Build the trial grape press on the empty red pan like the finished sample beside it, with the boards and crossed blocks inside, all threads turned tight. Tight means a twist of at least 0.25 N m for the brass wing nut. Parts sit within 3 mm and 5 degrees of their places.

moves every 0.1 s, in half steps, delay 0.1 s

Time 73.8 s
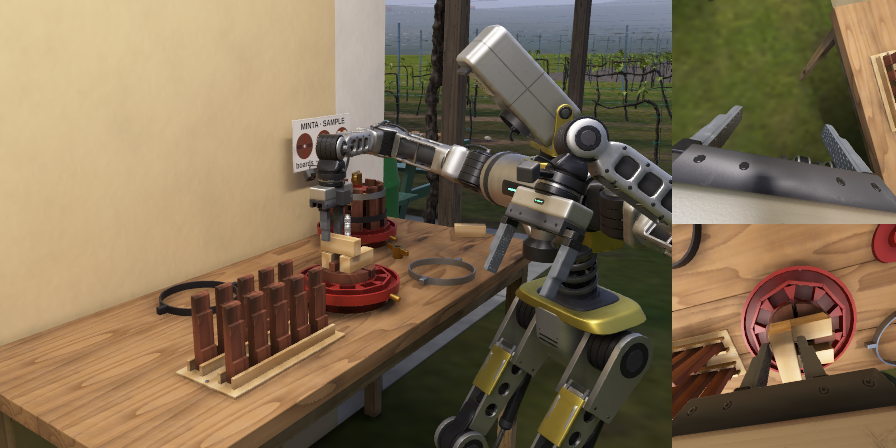C515 R498613627500600500560500580037e533563691 L566584467460590481457500590110e646577469

R497460540502522504513
R497488572504540504500
R496518598506552504500
R494542606508558504500
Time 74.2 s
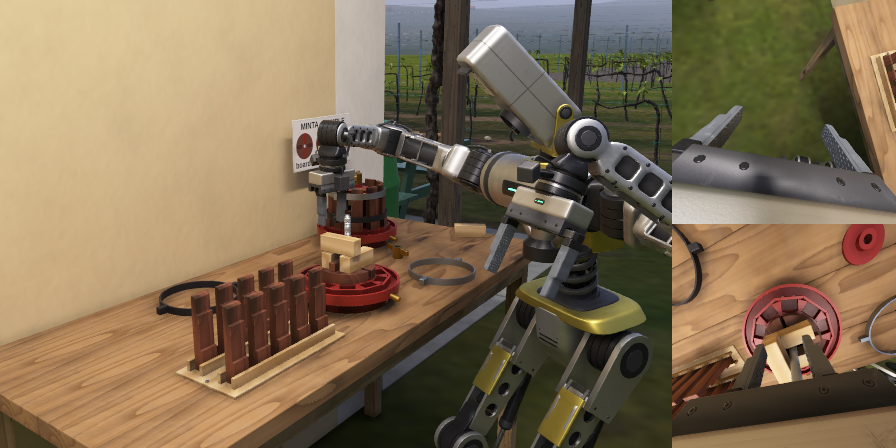C515 R498608639498600503576500565050e537564696 L566585467460590481457500590110e646577469

R496560602508562504500
R496574588508560504500
R499580574508556502500
R499568554508544502500
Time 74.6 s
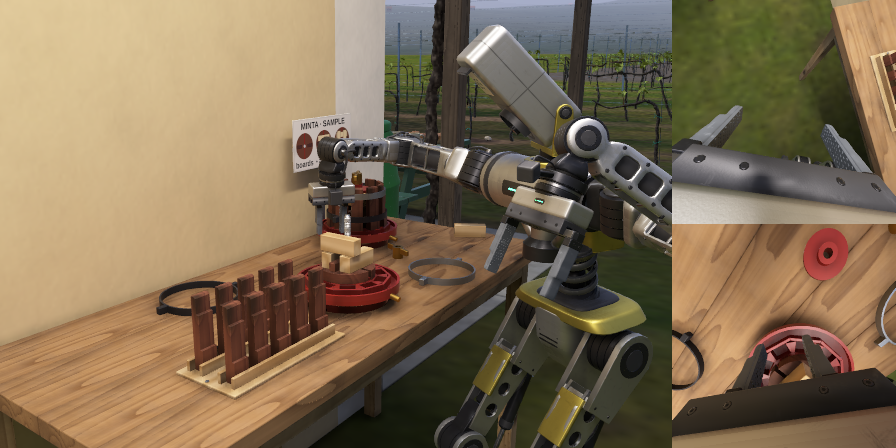C515 R497622660498600509597500525050e548573706 L566584467460590481457500590110e646577469

R499548534506530502500
R500524516504516500500
hold
R500500500500500500500
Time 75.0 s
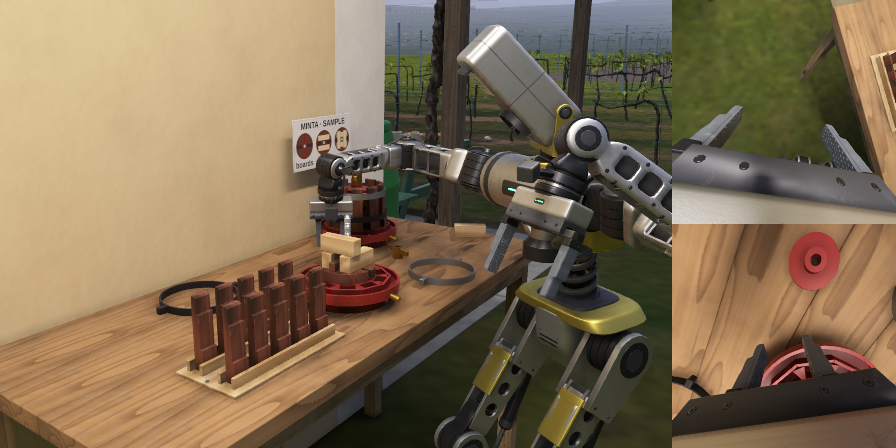C515 R497630666499599513600500505050e551576708 L566584467460590481457500590110e646577469

hold
B499500499
B499500492
B500500479
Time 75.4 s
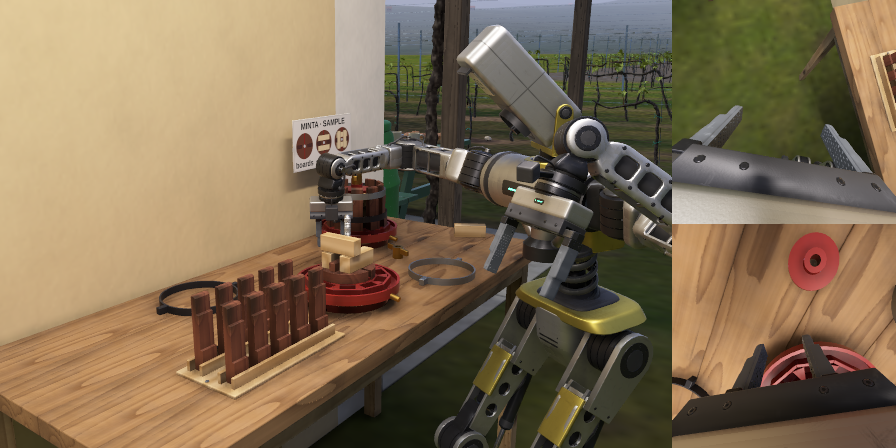C515 R497630667499599513600500505050e551576708 L566585467460590482457500590110e646577469

L498500502 B501500463
R500502502 B500500449
B500500439
R502500502 L500498500 B500500433
